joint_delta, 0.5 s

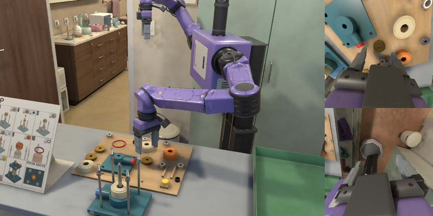R joints 160 56 57 116 89 125 -171, 360 -225 399, 0 0 -100, 0 -100 0, 94. L joints 68 80 102 117 -68 -100 8, 427 349 80, 0 0 -100, -86 -50 0, 67. Torso joints 794. Base. Camera 552 1303 676, -17 -90 -41, -98 18 3

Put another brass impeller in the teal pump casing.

R499499500500500500500500 L495498495496492512487500 B500500500
